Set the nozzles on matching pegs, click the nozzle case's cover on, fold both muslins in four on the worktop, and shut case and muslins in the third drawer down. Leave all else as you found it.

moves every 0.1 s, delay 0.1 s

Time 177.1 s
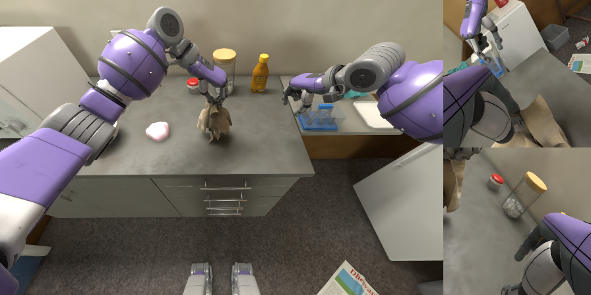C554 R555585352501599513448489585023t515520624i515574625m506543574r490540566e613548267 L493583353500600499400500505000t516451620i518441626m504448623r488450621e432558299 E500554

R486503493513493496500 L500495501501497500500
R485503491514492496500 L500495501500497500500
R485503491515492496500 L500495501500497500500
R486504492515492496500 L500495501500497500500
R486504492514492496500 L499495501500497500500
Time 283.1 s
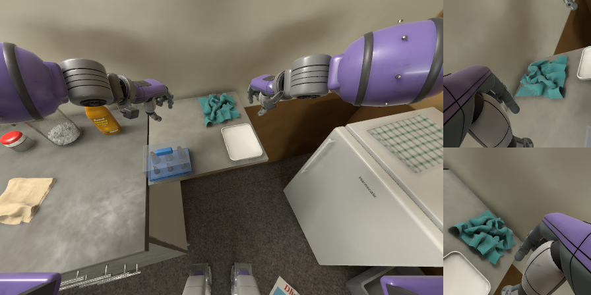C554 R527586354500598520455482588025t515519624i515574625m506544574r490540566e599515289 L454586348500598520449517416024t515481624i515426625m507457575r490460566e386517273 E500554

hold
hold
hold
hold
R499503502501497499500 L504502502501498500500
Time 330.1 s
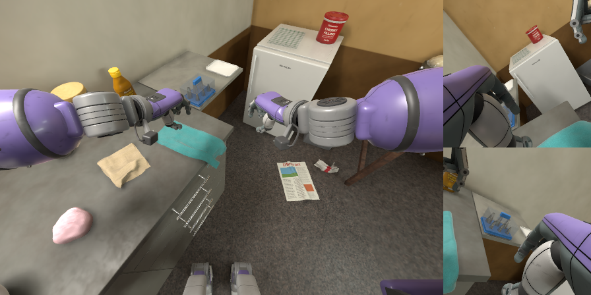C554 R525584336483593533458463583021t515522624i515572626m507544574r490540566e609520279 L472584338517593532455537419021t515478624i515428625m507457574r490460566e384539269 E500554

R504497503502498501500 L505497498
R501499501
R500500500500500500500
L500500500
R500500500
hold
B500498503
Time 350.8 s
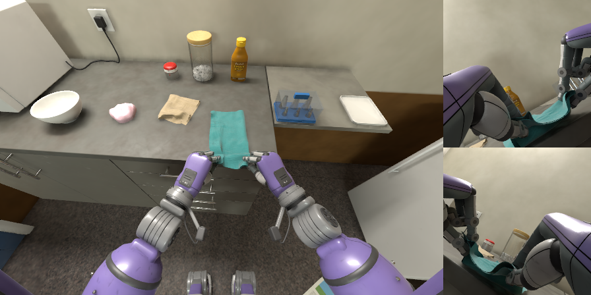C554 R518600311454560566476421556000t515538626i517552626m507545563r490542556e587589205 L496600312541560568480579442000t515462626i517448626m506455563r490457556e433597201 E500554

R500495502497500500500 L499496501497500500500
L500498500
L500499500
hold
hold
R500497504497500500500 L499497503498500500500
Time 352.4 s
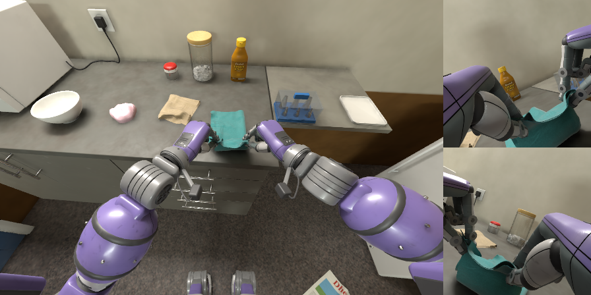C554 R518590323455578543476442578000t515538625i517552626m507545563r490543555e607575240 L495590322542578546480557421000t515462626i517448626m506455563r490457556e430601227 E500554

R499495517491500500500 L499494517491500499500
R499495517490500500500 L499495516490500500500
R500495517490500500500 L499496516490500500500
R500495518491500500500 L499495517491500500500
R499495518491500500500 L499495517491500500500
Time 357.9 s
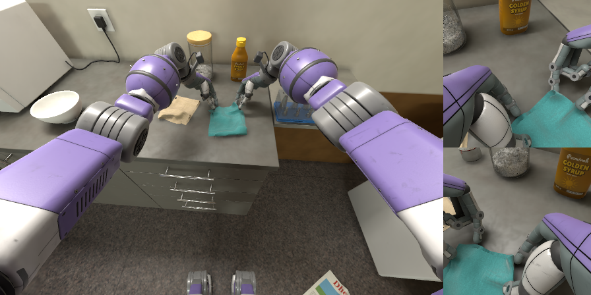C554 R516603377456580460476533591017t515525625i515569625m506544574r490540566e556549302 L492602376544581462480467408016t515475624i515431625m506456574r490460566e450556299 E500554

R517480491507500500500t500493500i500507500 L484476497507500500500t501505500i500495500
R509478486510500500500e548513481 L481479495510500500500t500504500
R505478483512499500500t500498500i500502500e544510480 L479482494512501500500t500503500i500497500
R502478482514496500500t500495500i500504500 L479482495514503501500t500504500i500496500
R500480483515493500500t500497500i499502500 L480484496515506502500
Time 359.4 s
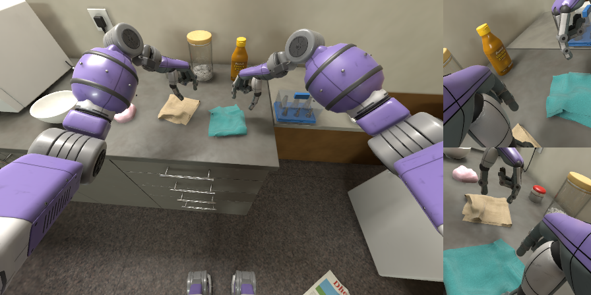C554 R516586361483598489424494565040t515509625i515584625m506544574r490540566e583556291 L468586373517598496429510430032t515486624i515421625m506456574r490460566e427564291 E500554

R492498492508483495500i500502500 L491498498509516505500i500499500
R492498491508483495500t500498500i500502500 L491498498509516506500t500501500i500499500
R492498491508483495500 L490498498509517506500i500499500
R492498491507483495500t500498500i500502500e498495503 L490499497508516506500t500502500i500498500
R492498491507483495500i500502500e498494503 L490499497509516506500
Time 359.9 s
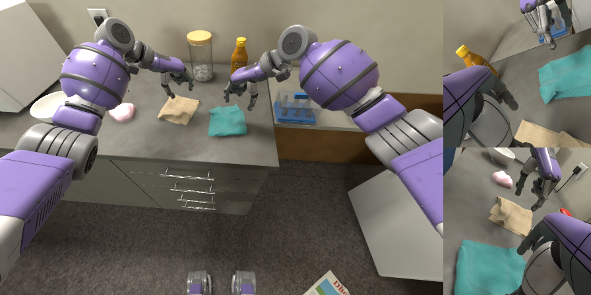C554 R512585357494600500407494536044t515506625i515587625m506544574r490540566e581554293 L463585372507599509410510457034t515487624i515419625m506456574r490460566e424561291 E500554

R492498491508483495500t500497500i500503500 L490498498509517506500
R492498491508483495500 L490498498509517505500
R493499491507483495500 L490499498509515505500
R495499494505487497500 L492500498506512504500
R496499496504491498500 L494499499504508503500
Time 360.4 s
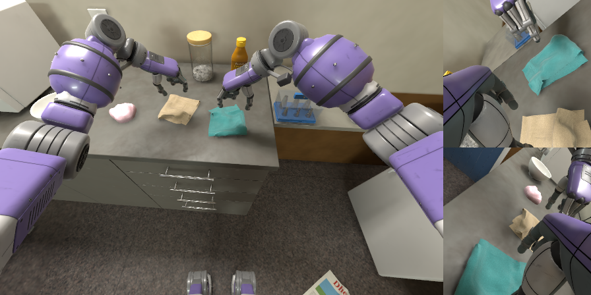C554 R509585353501599513400499508048t515504625i515590625m506544574r490540566e580553294 L458585372503597523402507483036t514488624i515418625m506456574r490460566e422560291 E500554

R498500498502496499500 L498499499502504502500
R500500499
L500500500
hold
R500501501t500501500i500499500 L500501501
R500503504t500504500i500495500r500500499 L501503502501501500500
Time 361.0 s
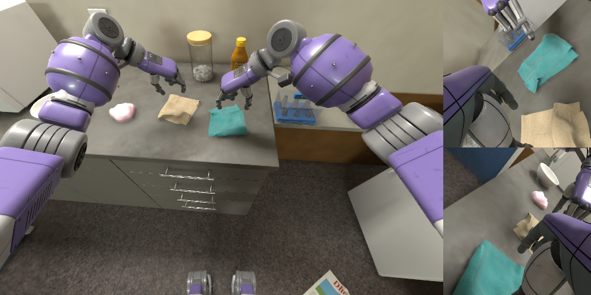C554 R509585352501599515400501503048t515504625i515590625m506544574r490540566e580553294 L457584371502597525401504489036t514488624i515418625m506456574r490460566e421559291 E500554

R500506507500501500500t500501500i500498500r499500500 L501506503502503500500t501498500i500501500
R500508511500502500500r499500500 L501509504504505501500t501494500i501506500m500500499r500500499
R501510513500502500500t500506500i500494500m501500499r500500499 L502511505504506501500t500497500i500503500m499500500r499500500
R501511514500502500500t500501500i500497500m501500500r501500500 L502512506504506501500t500495500i500505500m500500499r500500499
R501511515500502500500t500503500i500496500 L502512506505506501500t500490499i500510499m500500497r500500497
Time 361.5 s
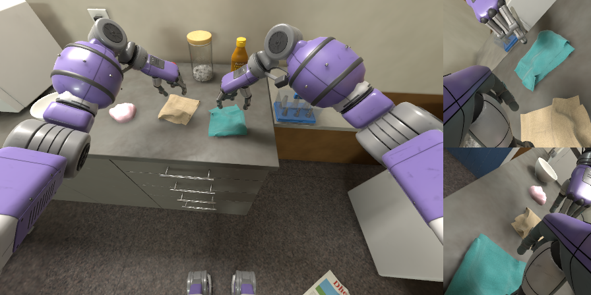C554 R509588356501599515400500505044t515506625i515586626m506544574r489540566e577553295 L457588373503596529400504496030t515484624i516422625m506456574r490460566e423560292 E500554

R501511515501502500500t500503500i500497500 L502512506505506501500t500498500i500503500m501500500r501500500
R500511514501502500500t500506500i500495500 L502512506505506501500t501493499i501508499m500500499r500500499
R501511514500502500500t500503500i500495500 L502512506504506501500t500504501i500496501m500500502r500500502
R500511514500502500500t500503500i500495500 L502513506504506501500t500502501
R500511512501502500500t500503500 L502513506504505501500i499496501
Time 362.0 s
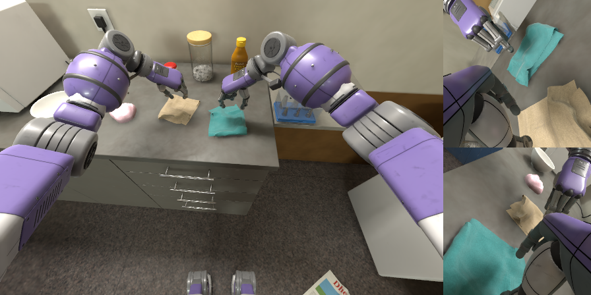C554 R509595365502599515400500509034t515513625i515578626m507544574r490540566e570554297 L459595377505593537400502509022t515479624i516428625m506457573r490460565e426559294 E500554

R500513509 L501514505504504501500t500501500r500500501
R501516506500501500500t500504500 L501517502502503501500
R500517503t500502500i500497500 L501520501
R500514501t501508499i501491499m500500499r500500499 L501517501
R501509500t500503499i500497499m499500500r499500500 L500511500500499500500
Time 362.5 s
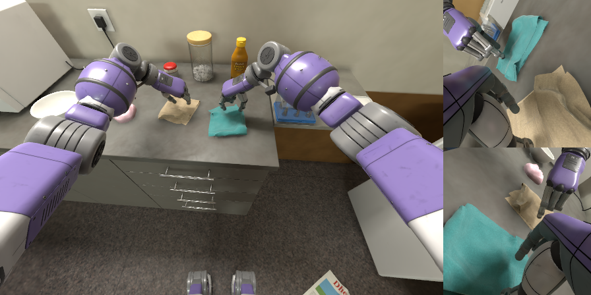C554 R509602369502599515401500511028t515517625i515575626m507544574r490540566e567556297 L459603379506591541401500515025t515481625i515425626m506457574r490460566e429560294 E500554

R502504499500502500500t500501500i500503500 L499506497499497500500
R503501498500504500500m500500501r500500501 L499502494497494500500
R505500496500506500500t500498500 L498499491496492500500
R506500495500507500500t500499500 L498499489495490500500
R507500494500507500500 L498500488494488500500
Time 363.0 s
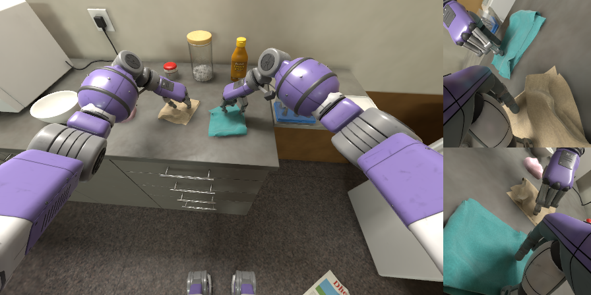C554 R511604368503599515401500516026t515519624i515575625m506544574r490540566e569558296 L459606377503593538400501507025t515481624i515425626m506457574r490460566e427564291 E500554

R507500494500507500500 L497500487494487500500
R507500495500507500500e515500494 L498500487494487499500
R505500495500507500500 L497500487494487499500
R505500496500506500500 L497500488495488499500e488506489
R503500497500504500500 L498500490496490499500
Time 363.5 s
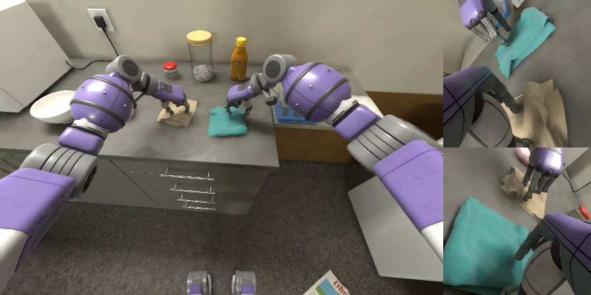C554 R514604365505599515404500529027t515518624i515575625m507544574r490540566e576559293 L457606370496596527401501483025t515481624i515425626m506457574r490460566e422570285 E500554

R501500499 L499500494497495499500
hold
L500500500500500500500
hold
hold
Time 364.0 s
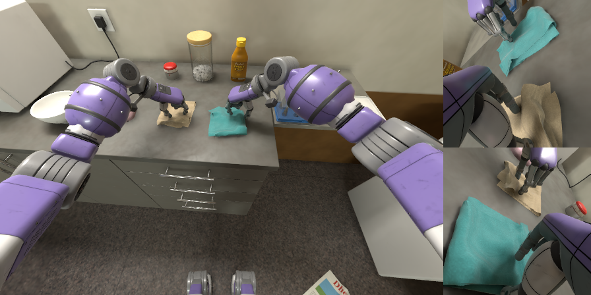C554 R515604364505599514405500533027t515518624i515575625m507544574r490540566e578559292 L457606367495597523403501474025t515481624i515425626m506457574r490460566e419571282 E500554

R498499500500498500500 L500501500
R497499501499496500500t500501500i500499500 L500503500
R496499502499494500500 L500503499499498500500
R495499502499493501500 L500502497499496500500
R494500502498492500500 L499502495498493499500
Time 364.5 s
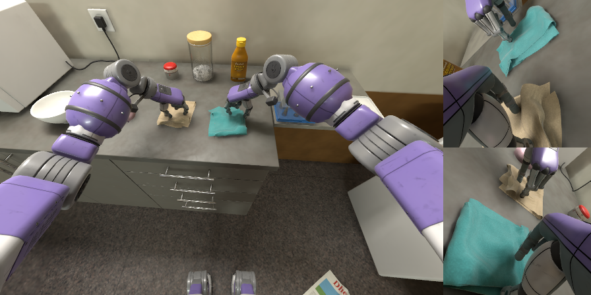C554 R514604365504599514404500527026t515519624i515575625m507544574r490540566e576559293 L457607367494597523404501473025t515481624i515426626m506457574r490460566e419572282 E500554

R494499502498492500500t500501500i500499500 L499502492497491499500
R494498503499492500500t500505499i500495499m500500499r500500499 L499502490496489499500
R494499503499492501500t500501500i500499500m499500500r499500500 L499502489496487499500i501500499
R494501502498493500500t500505499i500495499r500500499 L499502488496485498500
R494502502499494500500t500499500i500502500m500500501r500500501 L499502487496485498500
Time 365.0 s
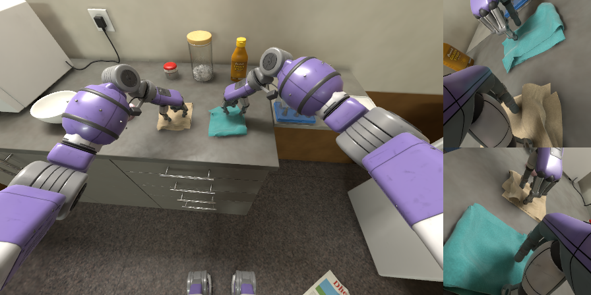C554 R511603366502599512401500513021t515522624i515572625m506544574r490540566e570557296 L456607362493598517410501456025t515481624i515425625m506456574r490460566e417575278 E500554

R496505501 L499502487496486498500t501501500
R498508500500499500500 L499502488497486498500
R499507499 L500502488497486498500t502501500
R500502499500502500500 L500502487497486498500i500500501
R502500498500503500500t500506500i500494500m500500498r500500498 L499502487497485498500t502501500
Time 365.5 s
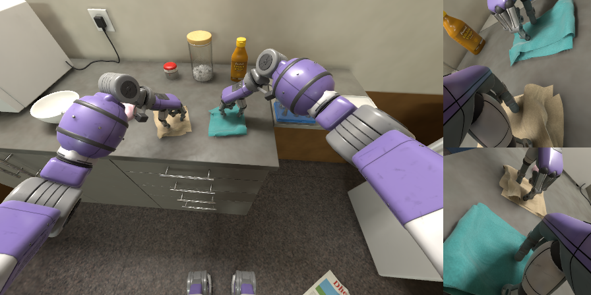C554 R509606366501599510400500507023t515521624i515573625m506544575r490540567e566557297 L456607356493599510425501434025t514481624i516425625m506456574r490460566e414579271 E500554

R503500496500504500500t501512498i501489498m500500497r500500497 L499502487498485498500t501496500i500503500
R504500496500504500500t501515497i501485497m500500497 L499502487498485498500t501490499i501509499m500500498r500500497
R503500496500504500500t501509498i501491498m500500497r500500497 L499502487498486498500t501487498i501513498m500500497
R503500497500504500500t500502500i500499500m500500497r500500497 L499502488498485498500t501492499i501509499m500500497r500500497
R503500497500503500500t499486503i499513503m500500502r500500503 L499502488498485498500t500497500i500504500m500500497r500500497
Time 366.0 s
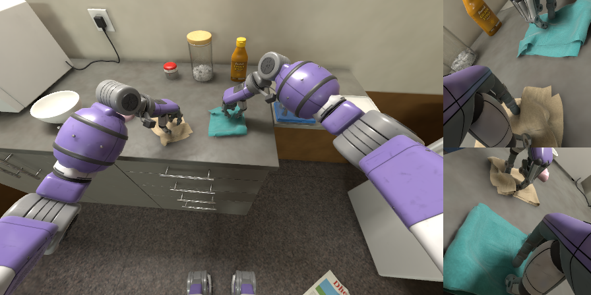C554 R510606364502599510401500515002t516535622i516560623m506544570r490540563e571559295 L456607348495600504447501415011t516471623i516433624m506456572r490460564e413584263 E500554

R503500497500503500500m500500502r500500504 L499502488498486498500t499501501i499500501m500500497r500500497
L499502491499491499500m500500497r500500497
R501500499m500500502 Lr500499499
Lm500499500
Rm500500502 Lm500500502r500499502
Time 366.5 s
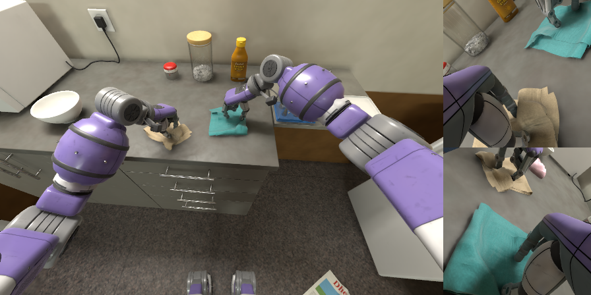C554 R511606363502599510402500518022t515521625i515573626m506544573r490540566e573559294 L455607344497600503462501408011t515470624i515433625m507456568r490459560e414586260 E500554

L500500500500500500500r500500502
Lm500500502
Lt500499500r500501501
Lm500500501
Lr500500501
R500501500 Lm500500501
R501502500 L500501500499500501500t500504501i500498500m500500502r500500501
R501503500 L500502500t500510501i500493500r500500502
R501503500 Lt500512500i500491500m500500502r500501503
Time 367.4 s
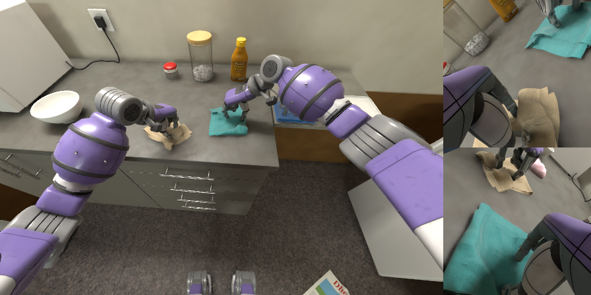C554 R512606363502599510402500518023t515521625i515573626m506544574r490540566e573559294 L455606344497600502462501407011t515470624i515433625m507457571r490459563e414586261 E500554

R500502498499500500500t500499500 L500502500499500500500t500511500i499491500m499500502
R500502496 Lt501509500i500493500
R500502494499501501500 Li500494500
R500502490 L500501499500499500500t501504500m500500501
R501502486499501500500i499500500 L500501498500497500500
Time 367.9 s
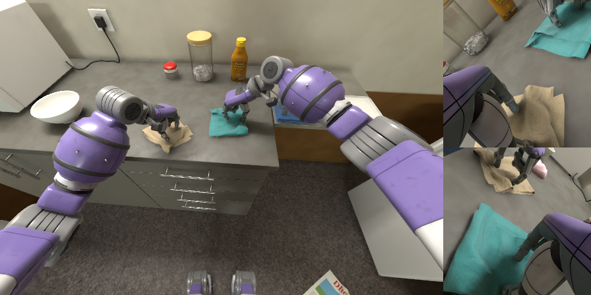C554 R511606361502600509402500519023t514521624i515573626m506544574r490540566e575560293 L455607344496600502462500407029t515484624i515423625m506457574r490460566e414586261 E500554

R501502483498501500500 L500501496500496500500t500502500i500496501
R500502482498502500500t502499500 L500501495499495500500t500493500i500505500m500500499r500499499
R500502481498502501500 L499501494499493499500t501483498i501516498m500500497r500500498
R500502481498502501500 L499502493500492499500t502472494i503528494r500500497
R501502481t502499500 L499502492500492500500t502472492i503527492m500500497r500500497
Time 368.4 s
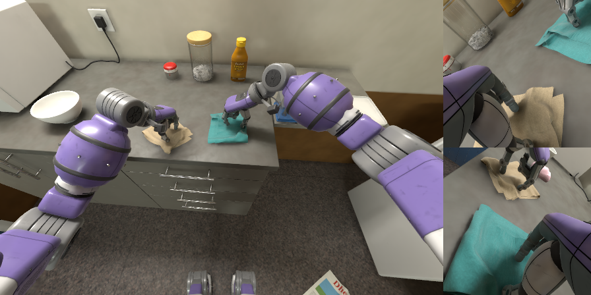C554 R511606352501600507402500521023t514521624i515573626m507544574r490540566e581563288 L455607342497600501471500404016t515474623i516430624m506457572r490460565e415588258 E500554

R501502481498501500500 L500501492500492500500t501486497i501513497m500500497r500500497
R500502480498502501500i501500500 L500500492499492500500t500498501i500501501m500500497r500500497
R500502482498502501500 L499500493499492500500t500502502i500498502m500500497r500500497
R500502483498501500500t502499501 L499500493500492499500t499503502i499497502m500500497r500500497
R501502485498501500500 L500501493500492499500i499497502m500500497r500499497
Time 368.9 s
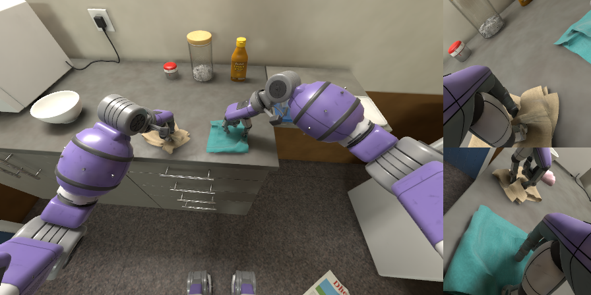C554 R511606343501600505403499524023t515520624i515573626m507544574r490540566e585564284 L455607338497600500485500401000t516461622i517443622m506457568r490460560e416589256 E500554

R500502487 L500501493500493500500t499503501m500499498r500499499
R500502490499501500500 L500501494499495500500m500499500r500498500
R501502492499501500500 L500501496499496500500i500499501m500500502r500499502
R501502495 Lt500501501m500500503r500500503
R500502497499500501500 L500502499500499500500t500501501m500500503r500501503
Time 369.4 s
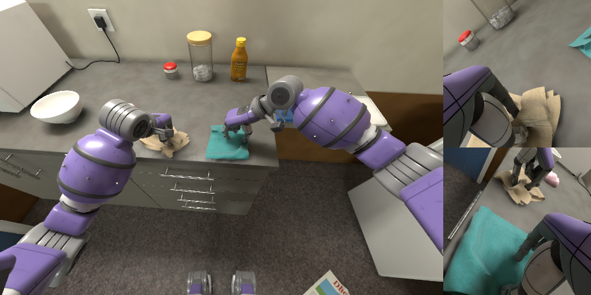C554 R512606337501600503403500526023t515520625i516573626m507544574r490540566e588565282 L455607335499600500496500400002t515465623i516440625m506456566r490458559e418591254 E500554

Lm500500503r500501503
hold
Rt501499500 Lm500500502r500500502
L500502500i499500500
R500502499 L500501500t500502500i499498500m500500502r500500502
R500502497 L500500500t500505500i499497500m500500502r500501502
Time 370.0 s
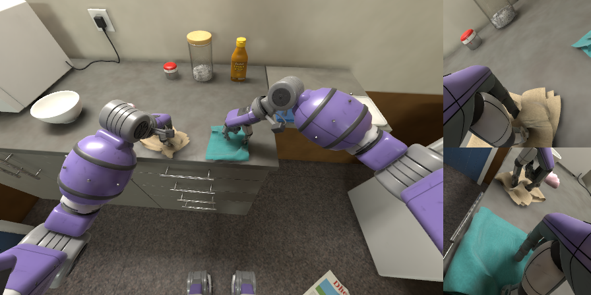C554 R511606336500600502403500526023t515520625i516573626m507544574r490540566e589565282 L455606335499600501497500400003t515466624i516439625m506456571r490459563e418591254 E500554

R500502495t501500500 Lt500509500i499493500m500500502r500501502
R500502493 Lt500505500i499495500m500500502
R500502492 Lt500508500i499490500m500500502r500500501
R500502491 L500499501t500504501i500493501
R500502490 Lt500507501i500490501
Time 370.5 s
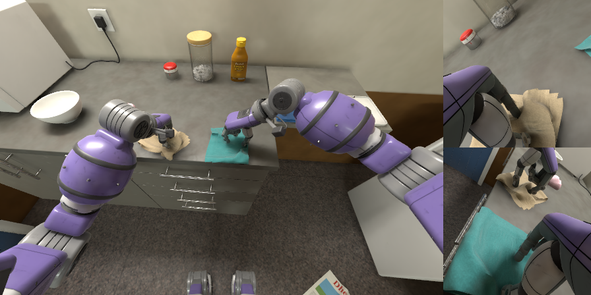C554 R511606332500600502403500526023t515520624i516573626m507544574r490540566e590566280 L455606335499600500497500400018t515476624i515429625m506456574r490460566e418591254 E500554

R500502490e506498497 L500500500t500504500i500495500
R500502491 Lt500506500i500496500
R500502492 Lt500502500i500501500
R500502493 Lt501505500i500497500
R500502495 Li500498500
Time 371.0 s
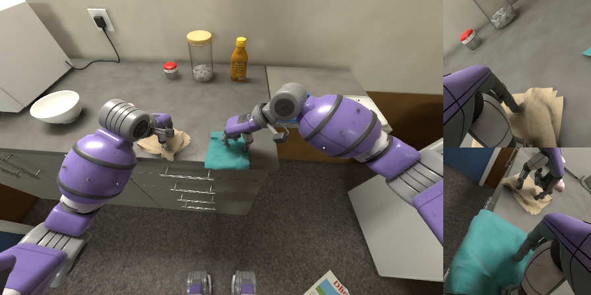C554 R511606328500600502403500526023t515520624i516573626m507544574r490540566e593565278 L455606335499600500497500400026t515482625i515424626m506456574r490460566e418591254 E500554

R500502496t501499500 Lt500504500i500497500
Li500498500
hold
Ri499500500 Lt500501500
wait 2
R500494499 L500495500
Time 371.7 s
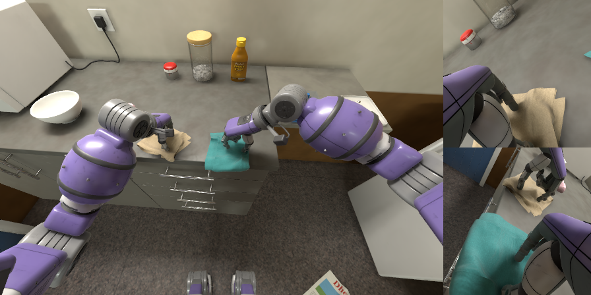C554 R511606327500600502403500526023t515520624i515573626m507544574r490540566e593565278 L455606335499600500497500400032t515485625i515421625m506456574r490460566e418591254 E500554

R501485500500501500500 L499490500t500499500i500501500
R503476502500502500500 L498487501500501500500t501492499i501508499m500500499r500500499
R506474502500504500500t499500500 L497488502500503500500t501482497i501517497m500500497r500500497
R510475504500507501500 L495492503500505500500t500498500i500502500m499500500r500500501
R514479505500510501500 L492497504500507500500t501490499i501510499m500500499r500500499
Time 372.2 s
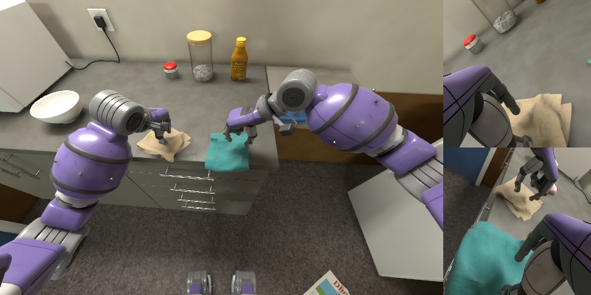C554 R513596328500600502405500530024t516520624i515573626m507544574r490540566e595562279 L454601335499600500494500400015t516474623i516432624m506456572r490460564e417590256 E500554

R516483506500511501500 L491500504499507500500t499505501i499495501m500500502r500500502
R516483506500512501500 L491499504500507499500t499501501i499499501
R517483507500512501500 L491500505500508499500t499501501i499499501m500500501r500500501
R518483507500512501500 L491500505500508499500t501491498i501510498m500500499r500500499
R517484507500512501500 L491500504500507500500t500497500i500503500m500500501r500499500
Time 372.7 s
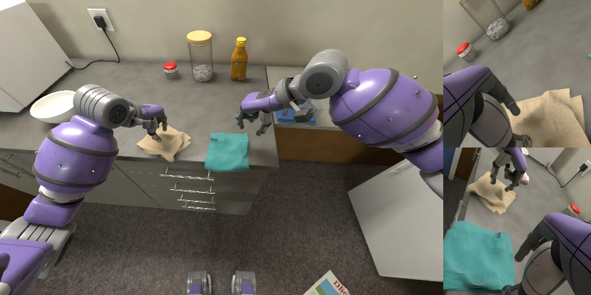C554 R521586331499600503413497550024t515520624i515573626m507544574r490540566e600557276 L449600338499600500480500402017t515475624i515430625m506456574r490460566e412587256 E500554

R517484506500513501500 L491500504500507500500t501487497i501512497m500500499r500500499
R517484506500513501500 L492501505500507499500t499502501i499498501m500500501r500500501
R518484507500512501500 L492502505500507499500t500496499i500505499m500500499r500501500
R517485507500512501500 L494508503500506500500t502482494i503518494m500500498r500500498
R517488508501512501500 L496514501t500499501i500501501m500500501r500500501
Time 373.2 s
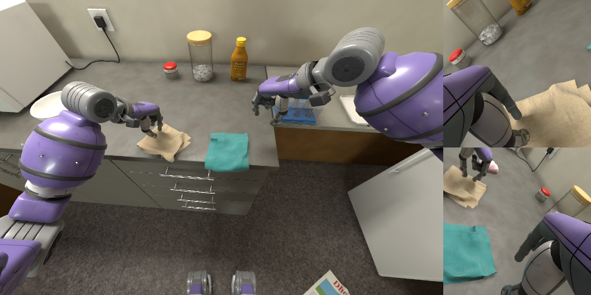C554 R531578335497600503427496568024t515520624i515573626m507544574r490540566e605553273 L445601340500600500467500405005t515468623i516439624m506457573r490460566e408584256 E500554

R518491510501512501500 L498515500500502500500t500503501i500496501m500500501r500500501
R519493512501512501500 L499512499t500502501i500498501m500500497r500500497
R519495513501512500500 L499506497500498500500t499503501i499498501m500500501r500499500
R519497514501512500500 L499502495500495500500t501492498i501508498m500500499r500500499
R520497514501513500500 L500501492500493500500t502481492i503518492m500500498r500499499
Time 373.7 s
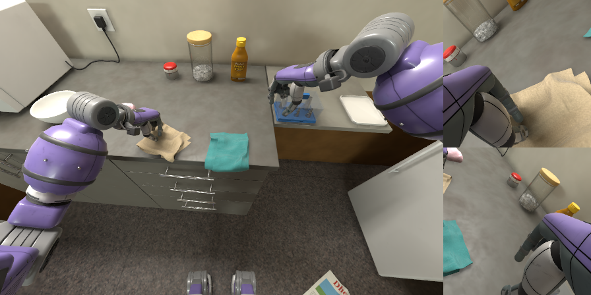C554 R542573342497600506447493584024t515520624i515573626m507544574r490540566e609550270 L444606339500600500468500405000t515464623i516443624m506457573r490460565e408586253 E500554

R519498513500512500500 L500501490500492500500t503475489i505524488r500500497
R519497514501512500500 L499500490500491500500t501485494i502513494m500500497r500500497
R519497514501513500500 L499500490500491500500t501489496i502510496m500500497r500500497
R519497514501513500500 L500500490500491500500t499509503i498491503m500500502r500500504
R519497514501512500500 L500500489500491500500m500499503
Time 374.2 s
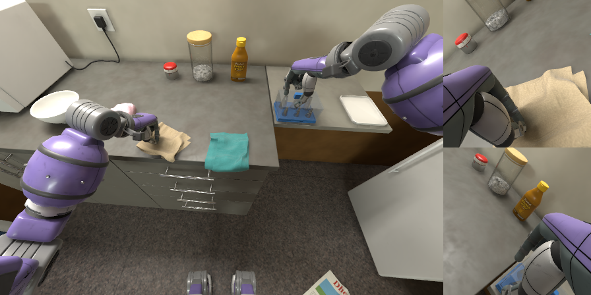C554 R551572348498600507466492594024t515520624i515573626m507544574r490540566e609549270 L443607334500600500482500402000t515458622i517448623m507456569r490459561e409588249 E500554

R519497514501512500500e501495501 L500500489500491500500
R519497514501512500500 L500501489499491500500i499496501m500500502
R520497514501513500500 L500501489499490500500t500504501i499497501
R518498514501512500500 L499501490500491501500m500500501
R514498511501509500500 L499501492500493501500t501503501i500498501m500500501
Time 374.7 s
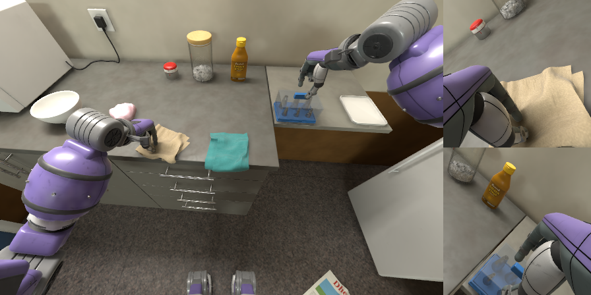C554 R562570356499600509488491599024t515520624i515573626m507544574r490540566e609548271 L443606328500600500500500400003t515466624i515439625m507456573r490459566e411590244 E500554

R510498507501507500500 L500502494499495500500
R505499504
L500502499i500501500
hold
Li500502500
hold
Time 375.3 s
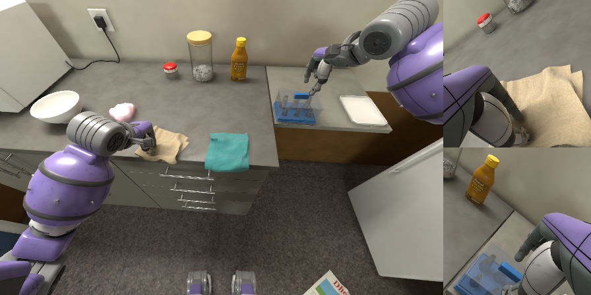C554 R565570359500599510496490599024t515520624i515573626m507544574r490540566e609548272 L443606326500600500506500400006t515468625i515438626m507456574r490459566e412591243 E500554

Rt500497501i501505501m499500504 Li500502499
Rt500487502i501514502m499501520 Lt500499500
Rt500480501i503524500m498522542
Rt500473498i507525498m498555545
Rt500479497i506516498m500553529 L500502500500500500500
Ri506509498m502536509
